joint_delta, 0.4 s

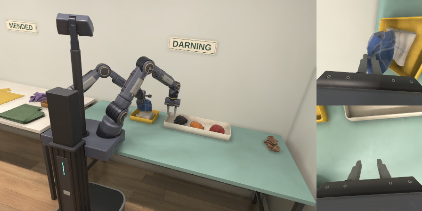R joints 14 20 -27 92 -8 58 -35, 391 -491 211, 0 0 -100, 1 -100 0, 41. L joints -52 70 -9 70 -82 42 17, 602 -195 195, 83 0 -56, -56 0 -83, 10. Torso joints 559. Base. Camera -972 -731 861, 89 23 -40, 28 -96 8

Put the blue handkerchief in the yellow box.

L513507505479508496480499 B500500500
